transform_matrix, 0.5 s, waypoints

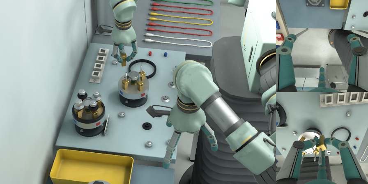R 530 -141 155, 0 0 -100, -63 -78 0, 16, tips 0 -17 146, 14 8 147, -14 8 146. L 329 412 329, 0 0 -100, 45 -89 0, 142, tips 0 82 147, 71 -41 147, -71 -41 147. Base. Camera 429 1178 1266, 2 -71 -70, -100 -5 2
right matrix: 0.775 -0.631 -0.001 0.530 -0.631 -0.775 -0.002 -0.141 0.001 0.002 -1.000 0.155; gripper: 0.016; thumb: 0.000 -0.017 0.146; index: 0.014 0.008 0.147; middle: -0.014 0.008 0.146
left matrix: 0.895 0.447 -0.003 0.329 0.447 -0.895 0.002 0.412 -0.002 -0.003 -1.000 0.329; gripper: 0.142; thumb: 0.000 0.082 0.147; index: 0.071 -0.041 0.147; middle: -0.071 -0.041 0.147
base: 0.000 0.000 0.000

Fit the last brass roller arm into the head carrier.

right matrix: 0.938 -0.346 0.000 0.511 -0.346 -0.938 -0.003 -0.109 0.000 0.003 -1.000 0.134; gripper: 0.001; thumb: 0.000 -0.008 0.142; index: 0.002 0.001 0.140; middle: -0.003 0.001 0.140
